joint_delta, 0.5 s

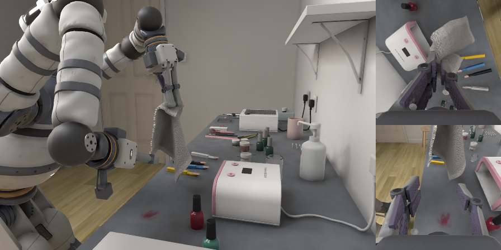R joints 159 8 -46 126 72 -94 -172, 335 -230 891, 33 85 -41, 93 -36 0, 64. L joints 143 3 91 79 -70 -84 -61, 418 -90 1006, 24 -20 -95, -61 73 -31, 4. Torso joints 386. Camera 408 -841 1096, 7 98 -21, 100 -7 -2

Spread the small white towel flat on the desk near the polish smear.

L500501500501499501501499
